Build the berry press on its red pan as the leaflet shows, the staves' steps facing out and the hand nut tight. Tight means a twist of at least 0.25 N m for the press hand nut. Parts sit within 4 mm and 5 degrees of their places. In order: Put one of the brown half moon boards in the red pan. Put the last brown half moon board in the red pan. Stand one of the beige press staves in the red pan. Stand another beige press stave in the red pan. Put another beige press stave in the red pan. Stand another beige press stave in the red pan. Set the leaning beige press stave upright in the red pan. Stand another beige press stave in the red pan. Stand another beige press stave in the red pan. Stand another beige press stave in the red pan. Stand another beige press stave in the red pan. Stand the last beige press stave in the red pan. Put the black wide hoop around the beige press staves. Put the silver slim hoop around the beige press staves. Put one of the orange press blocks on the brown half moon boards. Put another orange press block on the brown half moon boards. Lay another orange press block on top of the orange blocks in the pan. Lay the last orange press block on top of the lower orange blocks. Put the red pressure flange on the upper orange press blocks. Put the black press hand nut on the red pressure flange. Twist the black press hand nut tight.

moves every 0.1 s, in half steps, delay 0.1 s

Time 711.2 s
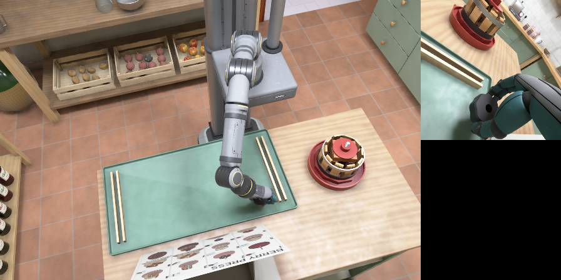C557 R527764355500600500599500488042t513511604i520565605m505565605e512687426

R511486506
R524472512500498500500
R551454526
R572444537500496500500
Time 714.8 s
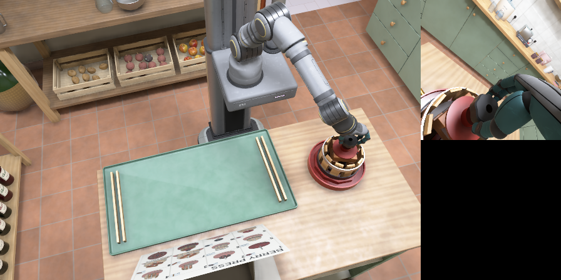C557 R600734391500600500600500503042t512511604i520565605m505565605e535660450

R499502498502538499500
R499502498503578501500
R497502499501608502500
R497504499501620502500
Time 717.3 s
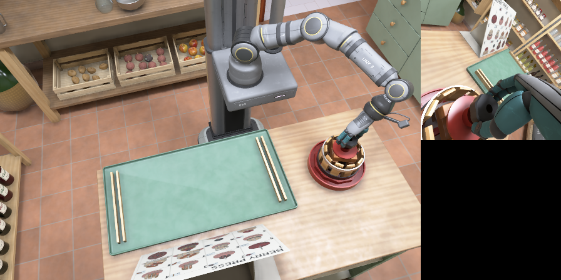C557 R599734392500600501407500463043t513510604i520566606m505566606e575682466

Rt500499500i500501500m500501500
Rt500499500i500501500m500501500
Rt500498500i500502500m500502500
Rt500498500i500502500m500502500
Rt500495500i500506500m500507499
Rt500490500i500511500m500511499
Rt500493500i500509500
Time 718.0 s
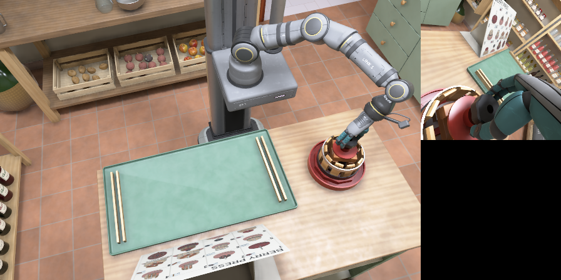C557 R599734391500600501407500463053t513506604i520571606m505572606e575682466

hold
R497496499
R497482499
R498468501
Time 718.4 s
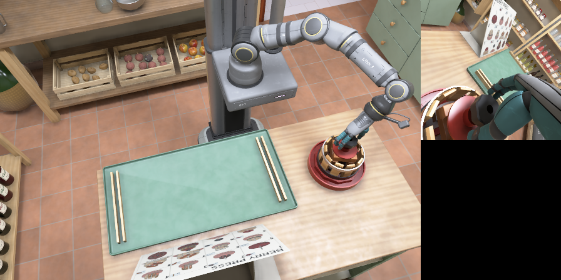C557 R599734391500600501407500463065t513500604i520578606m505579605e575682466

R503460503500494500500
R507462506500488500500m501500500
R512472510499480498500
R514484514499476498500
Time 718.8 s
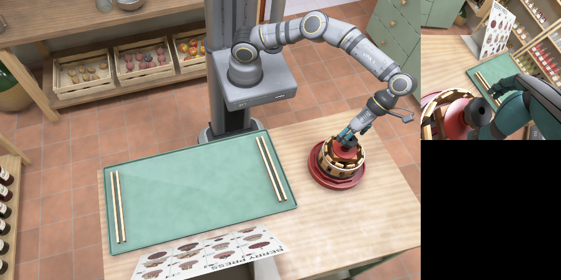C557 R600728392500600501409500459066t513500604i520578606m505579605e574681466

R517492517500474500500
R517494517500472500500
R519496516500472500500
R517496517500472500500
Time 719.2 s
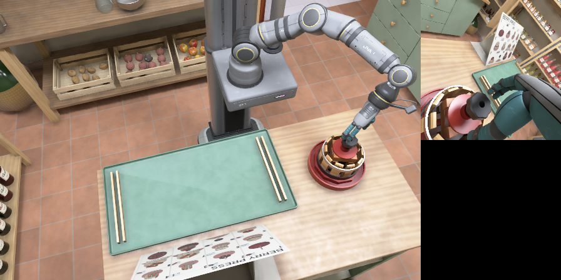C557 R603727395500600501416500446066t513500604i520578606m506579605e573677471

R514498514500476500500
R513498512500478500500
hold
R503498503
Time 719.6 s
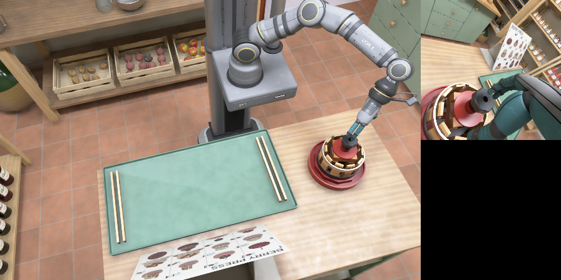C557 R606726397500600500424500435066t513500604i520578606m506579605e572674475

hold
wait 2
Rt504502501i500503499
Rt525516500i501514496m499508500
Rt544538490i502525490m499522498
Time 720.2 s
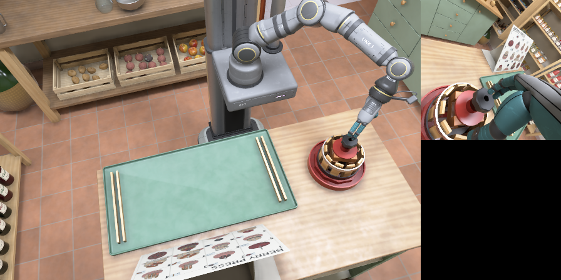C557 R606726397500600500425500433066t514501605i520579605m506579605e572674475

Rt543558474i502532483m499540488
Rt516566462i501527481m499536485
Rt491553466m499522487
Rt482531480i500508492m499509492
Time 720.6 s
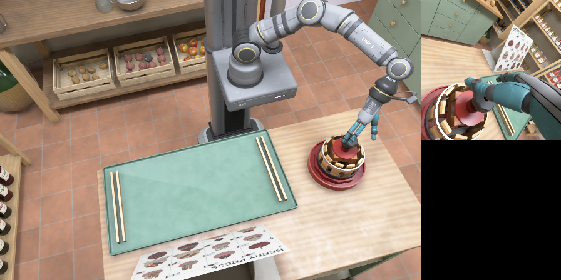C557 R606726397500600500425500434046t565556582i522612589m505617596e572674475

Rt489511493i499500500m499502498
Rt496496504i495482515m499484510
Rt495483510i492454525m499440513
Rt487471510i493432519m501421488
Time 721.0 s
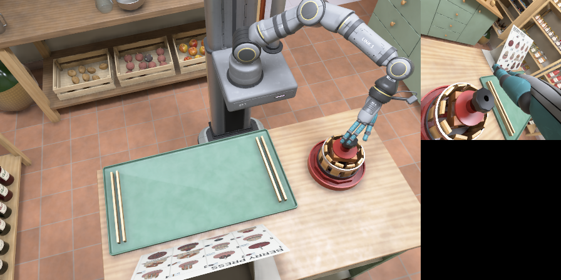C557 R606726397500600500425500434021t549585565i520614588m503621593e572674475

Rt477464502i497443507m502437464
Rt476468497i500468499m504471461
Rt484481495i501489498m502492479
Rt491490496i501494498
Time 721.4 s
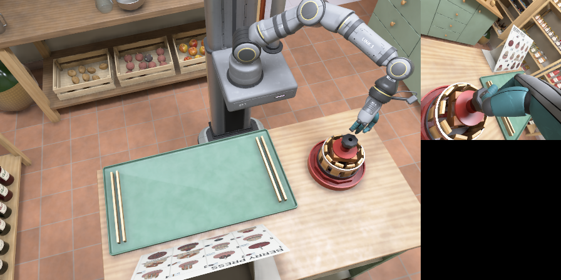C557 R606726397500600500425500434000t528548572i513547606m505539570e572674475

Rt497497498m500499498
R500506500t498497498i501495499
R503520503i500499500
R504532500
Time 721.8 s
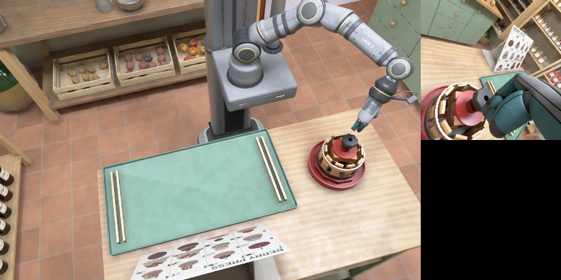C557 R606726397500600500425500434000t519539569i514541605m505536563e572674475

R502538495
R497532482499496498500
R492522469499492498500
R489512461497486499500
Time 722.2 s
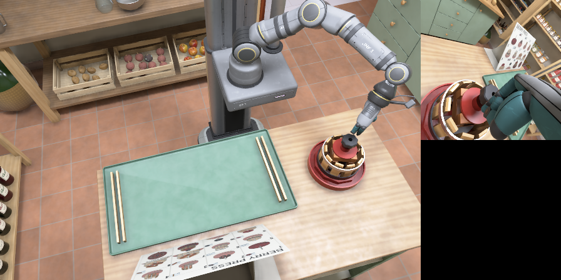C557 R607732397500600501426500433000t518537568i514541605m505536563e573675475

R489504459498484501500
R486502463500482500500
R480500465500482500500
R471500470500482500500
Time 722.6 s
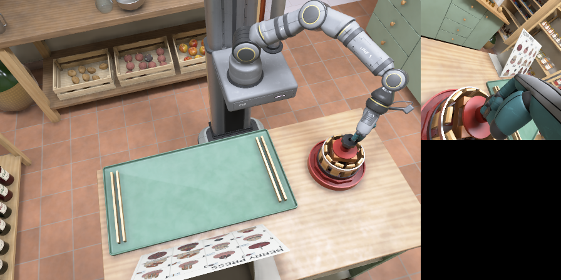C557 R606733391500600500431500427000t518537568i515536603m505536563e573676473

R465500477500482500500e488482509
R460498485500482500500i499506502
R455498494500482500500
R453498505501482502500i499506502
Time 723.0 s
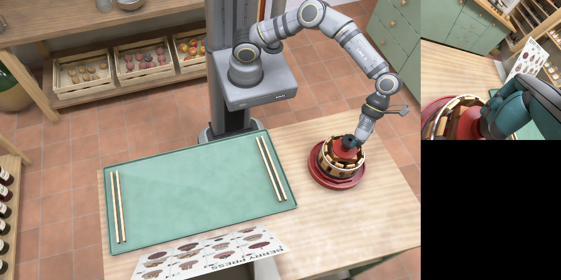C557 R603734386501600500440500420000t518537568i515536603m505536563e571673473

R457500516501482502500i499505502
R467500526500480500500i499503501
R472500528500480500500i499500500
R480500531500482500500i500499500
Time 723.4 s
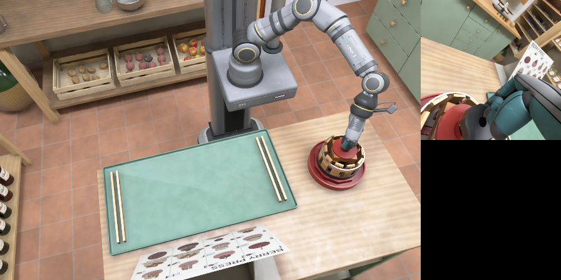C557 R596734387500600500448500415000t518537568i514547606m505536563e567668477

R486500535500482500500i500497499
R496500536502482499500i500496499
R504502537502480499500i501494499
R513500534502480499500i501493498
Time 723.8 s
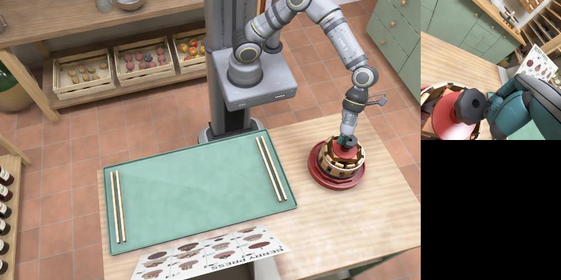C557 R593734393500600499457500410000t518537568i513549607m505536563e562663481

R522500530500480500500i501492498
R532500522500482500500i501493498
R540500515500480500500i501493498
R540500504500480500500i501495498
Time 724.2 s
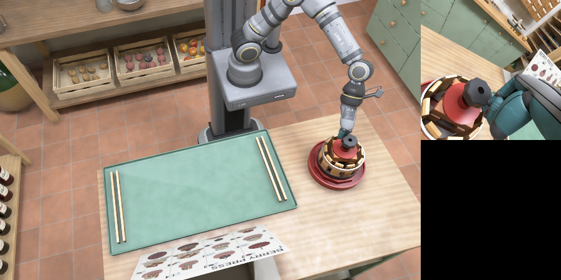C557 R595734398500600500467500406000t518537568i514541605m505536563e559660484

R536500495500480500500i500497499
R532500488500482500500
R526502479500482500500
R522500474500482500500i500501500
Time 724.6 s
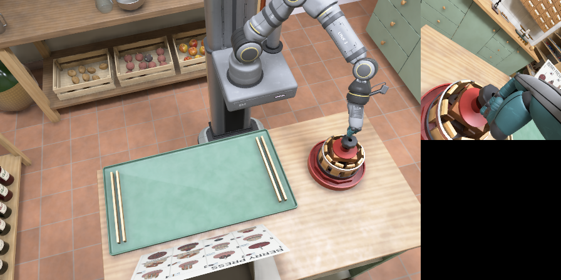C557 R602734398500600500477500403000t518537568i515535603m505536563e560661483

R514498469500482500500i499503501
R508498465500482500500i499504502
R498500462502482499500i499506502
R489500461500482500500
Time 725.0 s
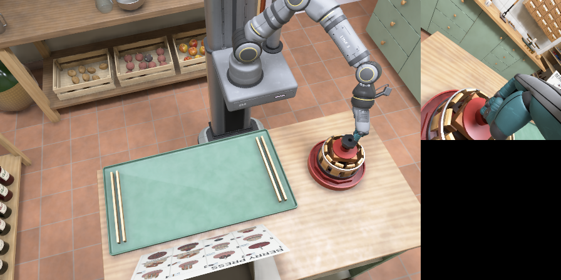C557 R605734394500600500487500401000t518536568i515535603m505536563e561662480

R480502465500482500500i499505502
R469500469500482500500i499506502
R460502475500482500500i499507503
R452502482500482500500
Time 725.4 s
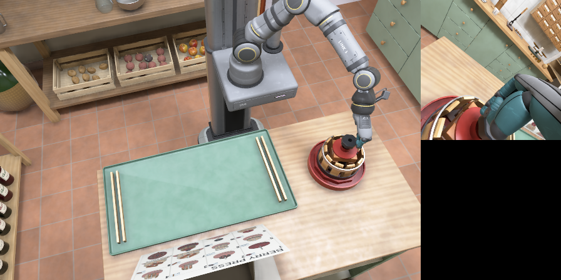C557 R605734389500600500498500400000t518537568i515535603m505536563e560661476

R450502493500482500500i499503501
R461500504500482500500i499501500
R464500512500482500500
R467500519500482500500i500499500
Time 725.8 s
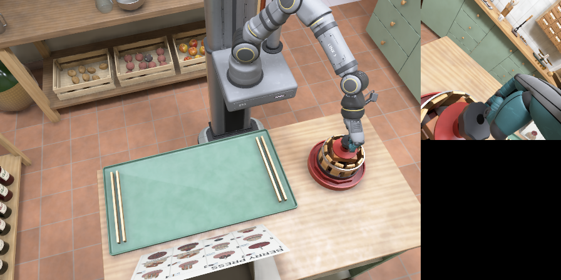C557 R598734386500600499508499400000t518537568i514546606m505536563e554658474

R471500526502482499500i500498499
R478500532502482499500i500497499
R488500535503480501500i501494499
R496500536500480500500i501491498
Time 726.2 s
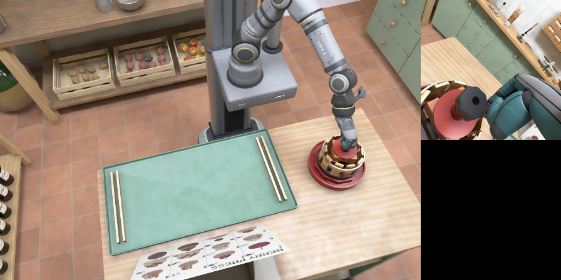C557 R593734390500600500518500402000t518537568i513549607m505536563e548654476

R507500536500480500500
R518500536500480500500i501491498
R527500530500480500500i501492497
R532500522500482500500
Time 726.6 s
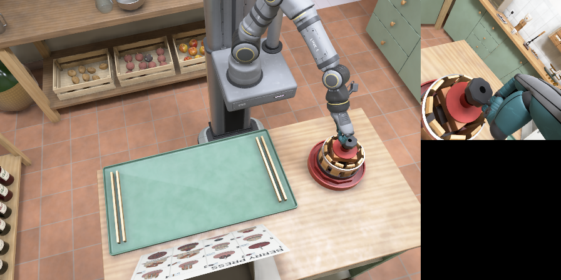C557 R593734395500600500529500404000t518537568i515540604m505536563e543652477

R533502513500482500500i500497499
R534502504500482500500i500500501
R535502497502482499500i500501501
R532500488502482499500i500501501
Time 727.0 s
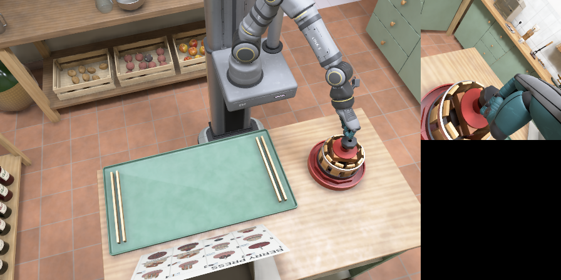C557 R598735398500600499539499408000t518537568i515536603m505536563e543652477

R527500481502482499500i500502501
R522500472500482500500i499503501
R515500466500482500500
R507500463500482500500i499504501
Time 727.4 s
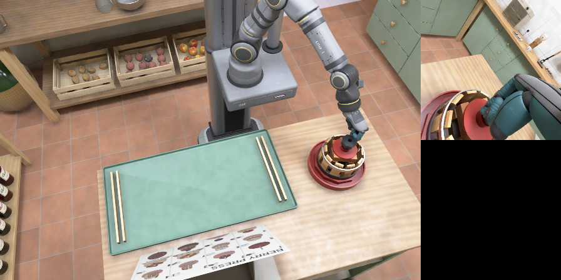C557 R604735397500600500548500412000t518536568i515536603m505536563e545653473

R498500460500482500500
R487500460499482498500i499505502
R476500460500482500500i499506502
R465500464500482500500i499506502
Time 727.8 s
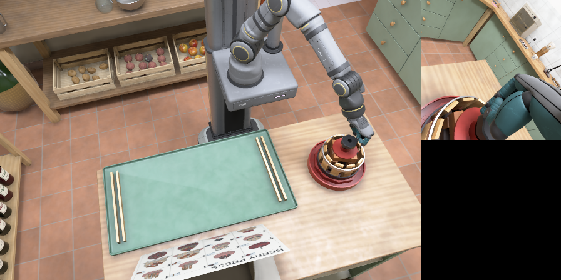C557 R606735392500600500557500418000t518536568i515538604m505536563e545655468

R460502473500482500500i499503501
R459502483500482500500
R461500493500482500500i500496499
R462500502500482500500i501494498
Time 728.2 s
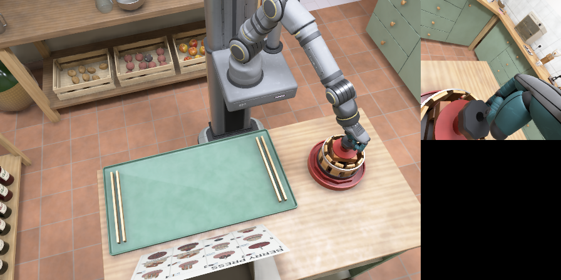C557 R600735387500600500565500424000t518537568i513548607m505536563e541655464

R463500510500480500500i501493498
R466500517500480500500i501492498
R471498526500480500500i501490497
R481500533500482500500
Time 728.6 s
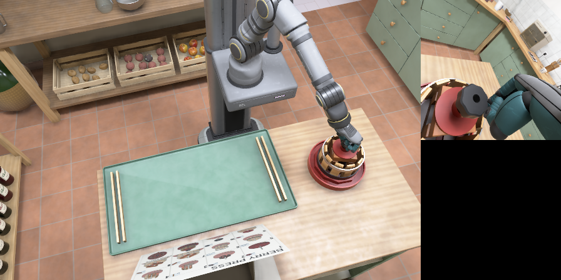C557 R595735387500600499573500431000t518537568i513548607m505536563e536654463

R489500538502480499500i501490497
R498500535502484499500i501493498
R503500525
hold
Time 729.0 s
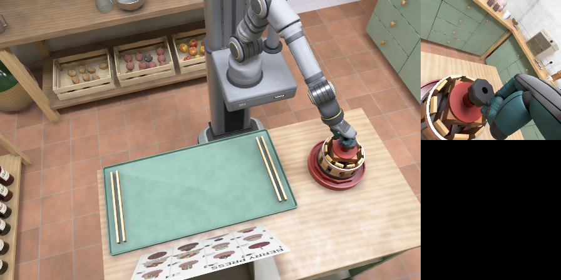C557 R592735392501600500579499439000t518537568i515536603m505536563e533652465

hold
hold
hold
R504500511500494500500i500501501
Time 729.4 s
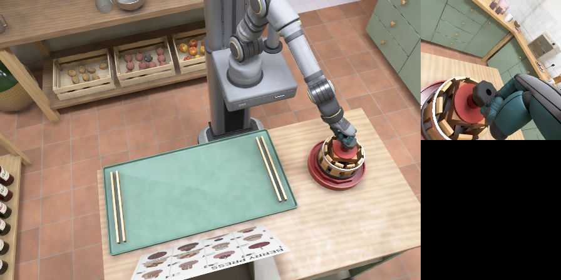C557 R592735393501600500580499441000t518537568i515536603m505536563e532652465

R510500522501490502500i499502501
R519500527501488502500
R525502525500488500500
R531502518500488500500i499504501
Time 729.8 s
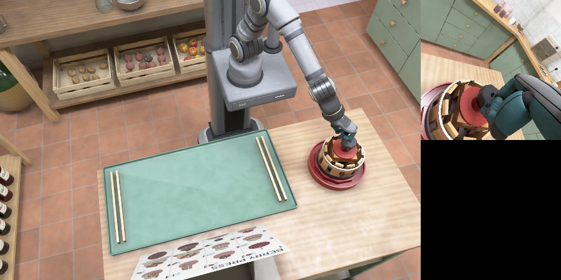C557 R594735396500600500583500445000t518537568i515536603m505536563e532652466

R532502511500486500500i499505502
R535500502500486500500i498507502
R531500492500486500500
R530500482500488500500
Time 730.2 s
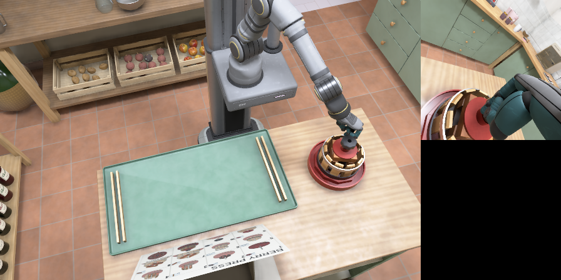C557 R599735398500600500587500451000t518537568i515537604m505536563e534652465

R527500475500488500500i499505502
R519500467500488500500i499506502
R511500462500488500500
R501500457499488498500i498507502
